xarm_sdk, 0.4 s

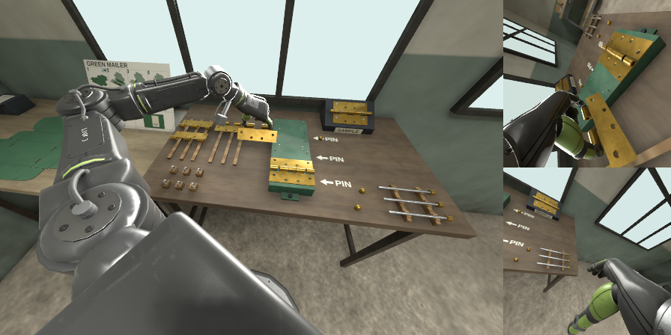R 396 -313 1118, 0 0 -100, 100 0 0, 96, tips 15 -12 123, 21 106 124, 4 106 125, -13 107 122, -28 104 102. L 513 345 939, 37 21 -91, -49 87 0, 52, tips 15 -2 125, 16 -93 126, 6 -45 63, -10 -43 56, -22 -42 50. Base. Head 37 50. Camera 83 47 1319, 51 39 -77, 60 -80 0
right.set_servo_cartesian([396.1, -312.8, 1117.8, -179.8, 0.0, 90.0])
right.set_gripper_position(850)
right.move_thumb(15.0, -12.0, 123.1)
right.move_index(21.1, 105.6, 124.2)
right.move_middle(4.0, 106.3, 125.3)
right.move_ring(-12.5, 106.7, 121.6)
right.move_little(-28.1, 104.4, 102.2)
left.set_servo_cartesian([513.4, 345.3, 939.0, -179.8, 25.1, -150.5])
left.set_gripper_position(461)
left.move_thumb(15.4, -1.8, 124.7)
left.move_index(15.7, -93.0, 125.6)
left.move_middle(6.2, -44.7, 63.0)
left.move_ring(-9.9, -42.6, 55.9)
left.move_little(-21.7, -41.7, 50.5)
base.move(0.0, 0.0, 0.0)
head.move(37.1, 49.9)

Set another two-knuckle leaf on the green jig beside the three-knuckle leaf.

right.set_servo_cartesian([396.3, -313.4, 1117.7, -179.8, -0.1, 90.0])
left.set_servo_cartesian([532.9, 249.5, 934.2, -179.6, 25.1, -150.4])
left.set_gripper_position(325)
left.move_thumb(17.2, -35.4, 121.8)
left.move_index(17.2, -61.4, 123.6)
left.move_middle(6.3, -44.8, 63.0)
left.move_ring(-10.0, -42.8, 55.6)
left.move_little(-21.0, -40.9, 51.0)
base.move(-0.2, 0.0, 0.0)
